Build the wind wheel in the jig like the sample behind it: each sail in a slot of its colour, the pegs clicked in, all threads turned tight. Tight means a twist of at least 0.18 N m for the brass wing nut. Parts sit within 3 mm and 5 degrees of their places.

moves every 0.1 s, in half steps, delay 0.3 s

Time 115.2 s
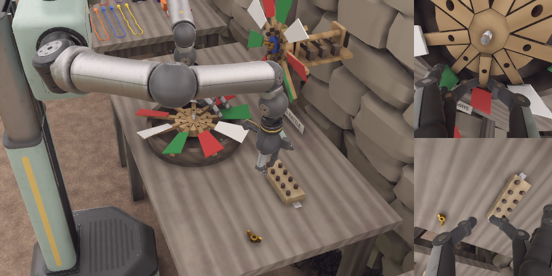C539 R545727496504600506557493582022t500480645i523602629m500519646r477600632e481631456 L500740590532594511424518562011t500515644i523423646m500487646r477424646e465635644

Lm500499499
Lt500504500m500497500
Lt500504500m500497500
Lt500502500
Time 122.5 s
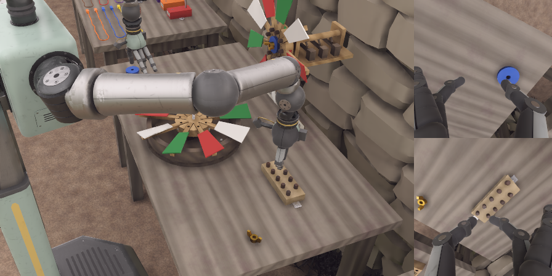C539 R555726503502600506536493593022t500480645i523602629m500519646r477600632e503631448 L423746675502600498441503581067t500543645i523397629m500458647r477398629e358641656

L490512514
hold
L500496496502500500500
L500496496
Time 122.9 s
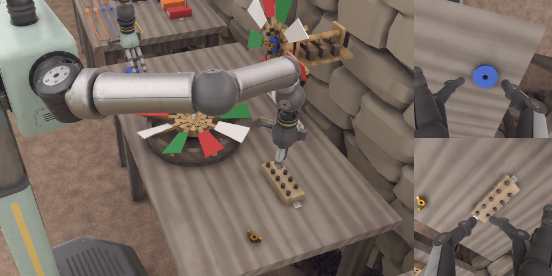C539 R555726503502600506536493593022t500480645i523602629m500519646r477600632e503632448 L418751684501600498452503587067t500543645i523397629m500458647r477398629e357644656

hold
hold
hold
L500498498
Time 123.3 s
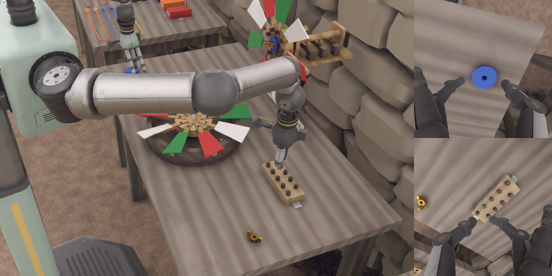C539 R555726503502600506536493593022t500480645i523602629m500519646r477600632e503632448 L417751684501600498452502588067t500543645i523397629m500458647r477398629e357644656

L500498496
L500498496
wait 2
L502514504
L504530508t500498500m500502500
L502534504t500495500m500505500
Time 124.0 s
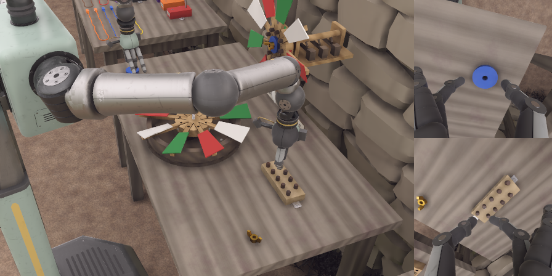C539 R555726503502600506536493593022t500480645i523602629m500519646r477600632e503632448 L418751683501600498452502588067t500543645i523397629m500458647r477398629e357644656

L500526500
L498512500t500495500m500505500
Lt500495500m500505500
Lm500505500
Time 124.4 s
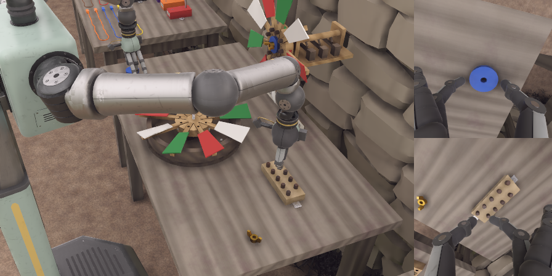C539 R555726503502600506536493593022t500480645i523602629m500519646r477600632e503632448 L419756685501600498452502588064t500542645i523397629m500460647r477398629e360647656

Lt500495500m500505500
Lm500505500
Lt500499500m500501500
Lt500493499i500502501m500511498r500502502
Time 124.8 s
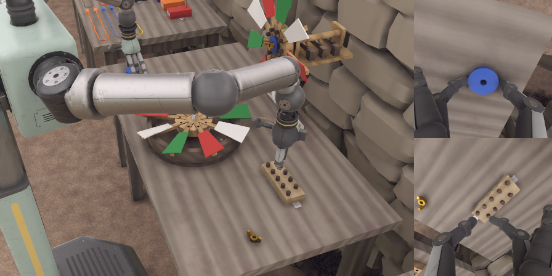C539 R555726503502600506536493593022t500480645i523602629m500519646r477600632e503632448 L418757685501600499451502587054t500538645i523397629m500466647r477398629e361647656

Lt500486498i500505504m500521495r500505504
L498498496t500481496i500506505m500527492r500506505
L500476494i500506505m500525493r500506505
L504448490t500480495i500506505m500526492r500506505
L517424472i500507505r500507505
L529418449i500507504r500507504
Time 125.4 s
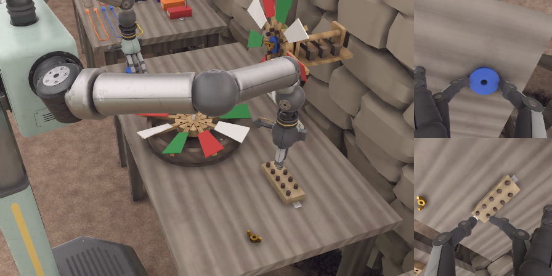C539 R555726503502600506536493593022t500480645i523602629m500519646r477600632e503632448 L418757685501600499452502588050t500537645i523402633m500469646r477402633e360647656

L548434423t500481496i500507504r500507504e518468498
L560458403i500507504r500507504
L566474395i500507504r500507504
L564482395i500507504r500507504
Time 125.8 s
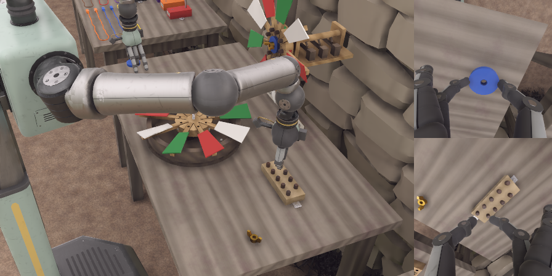C539 R555726503502600506536493593022t500480645i523602629m500519646r477600632e503632448 L423742677502600499452502587050t500536645i523411639m500468646r477411639e358640656

L564486397i500506503r500507503
L562486397500502500500e576490488
L564484395e580486484
L566482395e586492478
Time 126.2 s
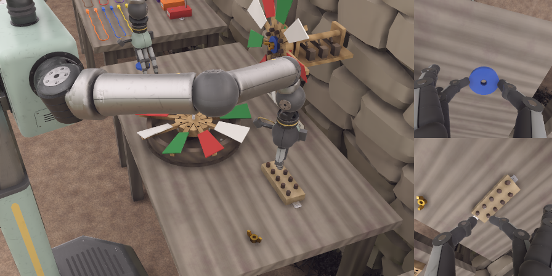C539 R556726503502600506536493593022t500480645i523602629m500519646r477600632e503632448 L438737654501600499452502587050t500536645i523419644m500468646r477419644e370639655

L566484395e591480470
L564486395e595472460
L564484397e591480456
L564484397
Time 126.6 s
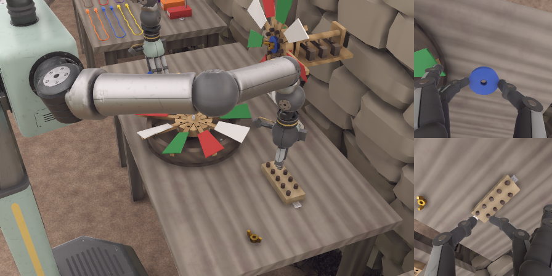C539 R555726503502600506536493593022t500480645i523602629m500519646r477600632e503632448 L452733632501600499452501588050t500536645i523421645m500468646r477423645e388635650

L564484397e591492442
L564484397e589480432
L564484397e586480424
L564486397500502498500
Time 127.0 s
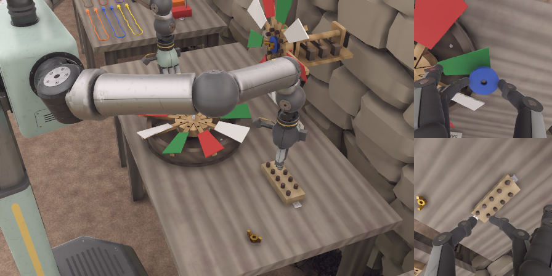C539 R556726502502600506536493593022t500480645i523602629m500519646r477600632e503632448 L467730609500600499452502588050t500536645i523421645m500468646r477423645e408631639

L560492401
L554502411
L537516441
L517526470
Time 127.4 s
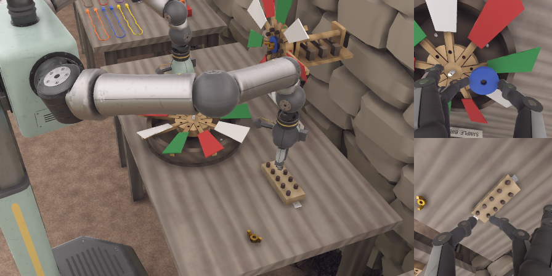C539 R556727502502600506536493593022t500480645i523602629m500519646r477600632e503632448 L480728589501600499453501588050t500536645i523421645m500468646r477423645e421629627

L504520490
hold
hold
hold
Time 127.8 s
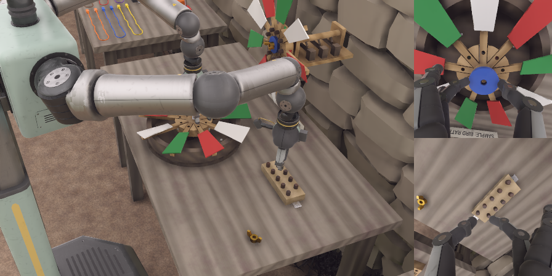C539 R556727502502600506536493593022t500480645i523602629m500519646r477600632e503632448 L489731575500600499453501588050t500536645i523421645m500468646r477423645e431632615

hold
hold
L496498502
hold
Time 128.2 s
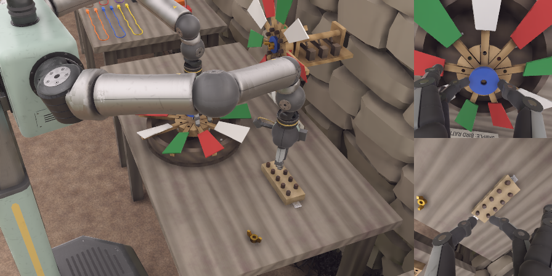C539 R556726503502600506536493593022t500480645i523602629m500519646r477600632e503632448 L489732574501600498453502588050t500536645i523421645m500468646r477423645e431633615

L496498502
L496498502
hold
hold
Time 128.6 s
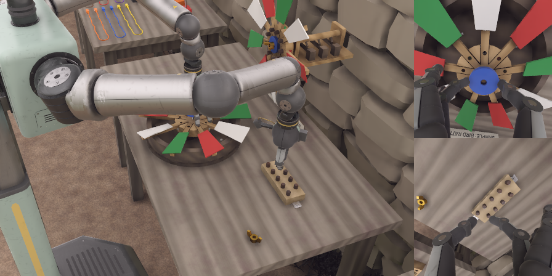C539 R556726502502600506536493593022t500480645i523602629m500519646r477600632e503632448 L489732575501600498453502588050t500536645i523421645m500468646r477423645e431633615

L498508502
L498516502
L498520500
L498520500t500486498i500501500m500520495e506508492
L496520500t500495499m500507499
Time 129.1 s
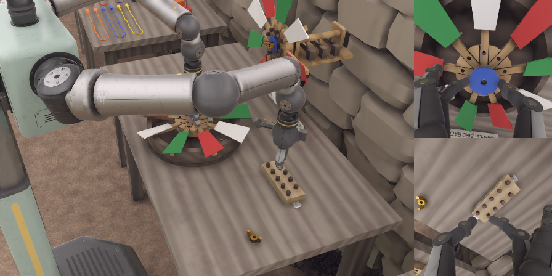C539 R556726502502600506536493593022t500480645i523602629m500519646r477600632e503632448 L489734575501600498453502588050t500536645i523421645m500468646r477423645e431634615

L498516500t500501500i500499500m500499500
Li500499500
L496502502t500501500
Lt500501500m500500499
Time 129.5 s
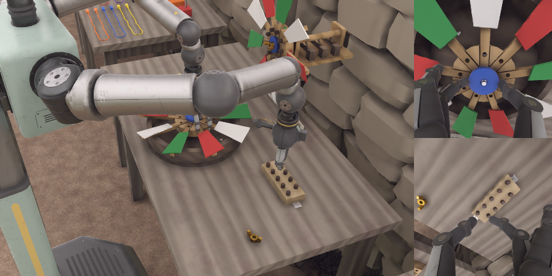C539 R556727502502600506536493593022t500480645i523602629m500519646r477600632e503632448 L489738575501600498453502588053t500537645i523422645m500467647r477423645e432636614

Lt500503500i500499499m500498500r500498499
Lt500506500i500491495m500493500r500490495
Lt500507500i500486492r500486493
L498498500t500504500i500486492r500483490
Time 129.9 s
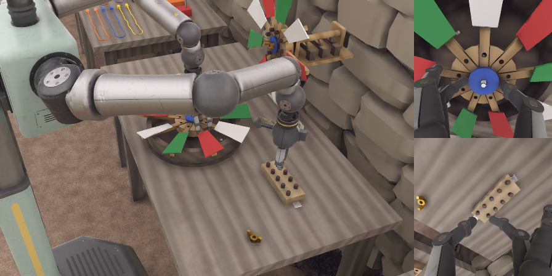C539 R556726502502600506536493593022t500480645i523602629m500519646r477600632e503632448 L489739575501600498453502588055t500538645i523421645m500466646r477423645e432637615

Lt500501500i500487491r500485490
R500500500 L498496500t500498500i500490492r500490492
R514510500500494500500 L496480500i500493494r500494495
R530524501500488500500 L490462506i500495496
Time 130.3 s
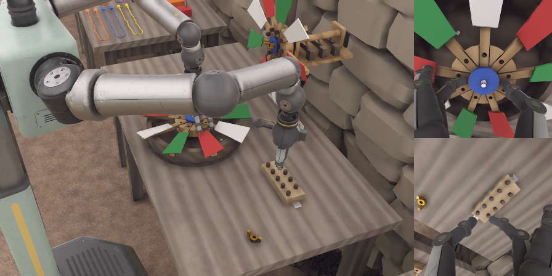C539 R556727502502600506536493593022t500480645i523602629m500519646r477600632e503632448 L489739575501600498453502588067t500544645i523405636m500460646r477404635e432637615

R548548499500484498500 L457458527500496500500r500498498
R556566501500480498500 L419464550498492498500r500499499
R542562501500484498500 L393476568498488498500e418482590
R524544502500490498500e507546544 L382484576498486500500e404488592
